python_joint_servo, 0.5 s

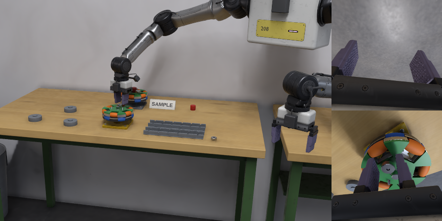R joints 27 74 -59 75 83 -57 -10, 379 -631 107, 0 -1 -100, -14 99 -1, 32. L joints 44 37 -46 86 54 -98 32, 563 290 210, 0 0 -100, 0 100 0, 94. Torso joints 530. Base. Camera 1630 685 645, -73 -61 -31, -64 76 2
right.servo_j([0.465, 1.300, -1.028, 1.302, 1.448, -0.990, -0.178])
right.gripper.move(0.032)
left.servo_j([0.772, 0.642, -0.801, 1.493, 0.939, -1.704, 0.560])
left.gripper.move(0.094)
torso.move(0.530)
base.move(0.000, 0.000, 0.000)

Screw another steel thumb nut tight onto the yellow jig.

right.servo_j([0.303, 1.435, -1.057, 1.356, 1.585, -0.812, -0.186])
right.gripper.move(0.039)
